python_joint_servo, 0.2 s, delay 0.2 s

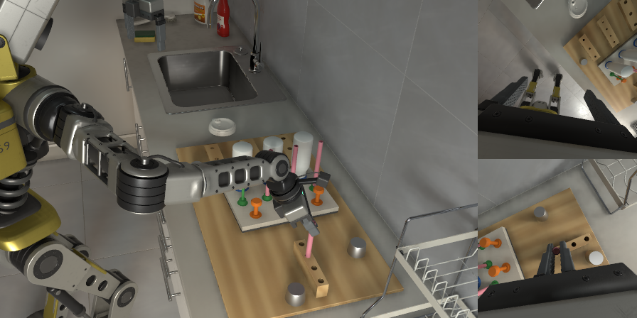R joints 64 109 -78 96 -104 52 43, 324 -670 143, 36 -37 -86, -72 -69 0, 12. L joints 134 0 -102 66 -46 98 -115, 401 -50 396, 0 0 -100, 0 -100 0, 110. Torso joints 384. Base. Camera -454 -1072 949, 63 51 -58, 64 -77 2
right.servo_j([1.110, 1.904, -1.360, 1.675, -1.812, 0.899, 0.749])
right.gripper.move(0.012)
left.servo_j([2.331, -0.005, -1.776, 1.158, -0.797, 1.709, -2.005])
left.gripper.move(0.110)
torso.move(0.384)
base.move(0.000, 0.000, 0.000)

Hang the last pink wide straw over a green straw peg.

right.servo_j([1.114, 1.909, -1.337, 1.679, -1.804, 0.924, 0.739])
right.gripper.move(0.009)
left.servo_j([2.331, -0.004, -1.776, 1.160, -0.797, 1.709, -2.004])
